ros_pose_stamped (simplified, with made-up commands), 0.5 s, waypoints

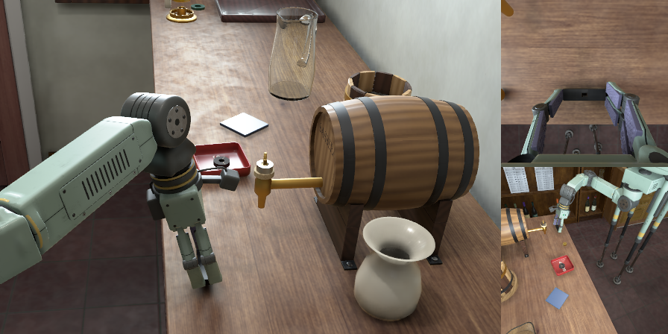R 664 -199 27, 25 -8 -96, -29 -96 0, 71. Camera 387 -866 637, 39 76 -52, 90 -43 6
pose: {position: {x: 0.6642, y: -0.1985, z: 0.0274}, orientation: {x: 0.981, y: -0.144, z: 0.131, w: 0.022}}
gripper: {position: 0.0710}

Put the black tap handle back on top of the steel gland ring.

pose: {position: {x: 0.7225, y: -0.1750, z: 0.1809}, orientation: {x: 0.981, y: -0.144, z: 0.131, w: 0.022}}
gripper: {position: 0.0664}
